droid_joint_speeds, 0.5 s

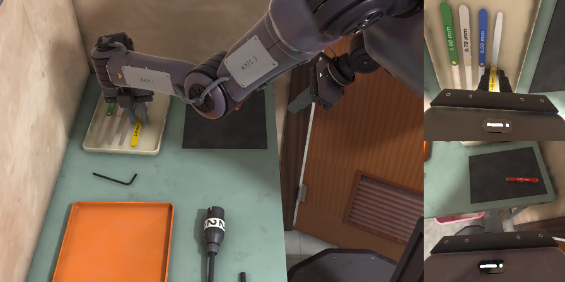R joints -20 7 -29 105 -21 -47 -9, 345 59 64, 34 53 -78, 84 -54 0, 0. L joints 30 16 18 44 -47 -79 -11, 533 379 18, -6 -10 -99, -54 -83 12, 19. Torso joints 850. Base. Camera -348 613 895, 61 -30 -73, -46 -89 -3

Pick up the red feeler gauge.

[0.00, 0.00, 0.00, 0.00, 0.00, 0.00, 0.00, 1.00, -0.13, -0.30, 0.10, 0.46, -0.21, -0.34, 0.24, 0.74, 0.000, 0.000, 0.000, 0.000]
